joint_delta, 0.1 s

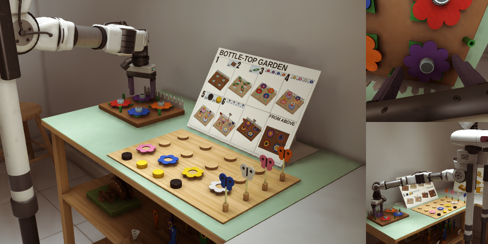R joints 7 78 -91 46 -99 80 29, 892 190 49, 2 -1 -100, -18 98 -1, 87. Torso joints 683. Base. Camera -361 -993 601, 73 57 -37, 61 -79 0

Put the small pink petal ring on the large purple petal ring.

R555519499596502526538500 B500500500
